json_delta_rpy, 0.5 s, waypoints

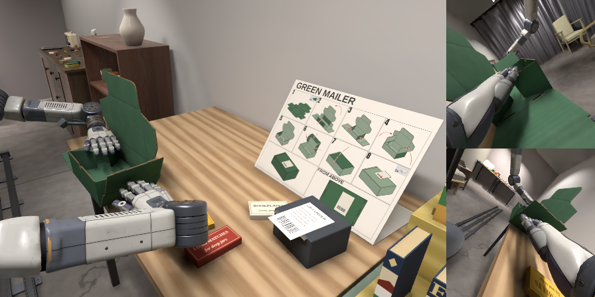R 414 -352 822, 2 47 -88, 2 88 47, 29, tips 56 104 75, 26 141 100, 4 154 101, -18 145 97, -39 121 88. L 444 28 808, -17 -51 -84, 11 84 -53, 28, tips 49 -106 74, 27 -144 97, 4 -153 101, -17 -145 97, -40 -123 85. Base. Camera 209 -900 1293, 56 70 -44, 78 -63 0

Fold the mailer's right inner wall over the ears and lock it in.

{"right": {"position": {"x": 1.5, "y": 2.3, "z": 1.9}, "rotation": {"roll": 0.1, "pitch": 0.1, "yaw": 0.1}, "grip": 0.31, "thumb": {"thumb_x": 0.2, "thumb_y": 0.0, "thumb_z": -0.5}, "index": {"index_x": 0.4, "index_y": 2.5, "index_z": -3.4}, "middle": {"middle_x": 1.3, "middle_y": 0.3, "middle_z": -0.8}, "ring": {"ring_x": 0.5, "ring_y": 0.5, "ring_z": 0.2}, "little": {"little_x": -0.4, "little_y": 1.8, "little_z": -2.6}}, "left": {"position": {"x": -0.6, "y": 1.9, "z": -8.1}, "rotation": {"roll": 0.5, "pitch": 0.9, "yaw": 0.1}, "grip": 0.31, "thumb": {"thumb_x": 1.8, "thumb_y": 2.1, "thumb_z": 3.0}, "index": {"index_x": 0.2, "index_y": 0.4, "index_z": 0.2}, "middle": {"middle_x": 0.1, "middle_y": 0.0, "middle_z": 0.0}, "ring": {"ring_x": -0.8, "ring_y": 0.7, "ring_z": 0.5}, "little": {"little_x": -0.8, "little_y": 1.0, "little_z": 1.1}}}
